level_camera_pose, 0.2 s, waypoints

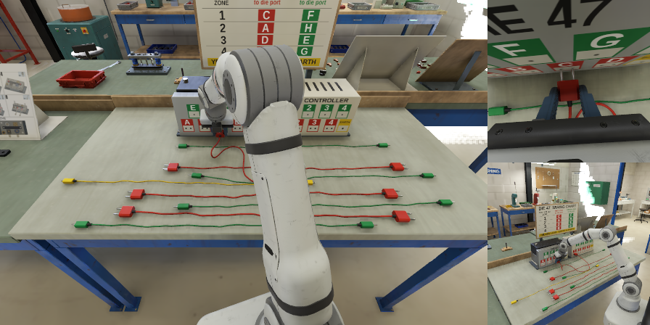R -91 496 709, 0 91 42, 100 0 0, 33. Base. Camera 550, 0 68 74, 100 0 0
R477624427500591542600500500033 B500500500

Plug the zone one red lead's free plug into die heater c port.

R477624431500591542600500500000
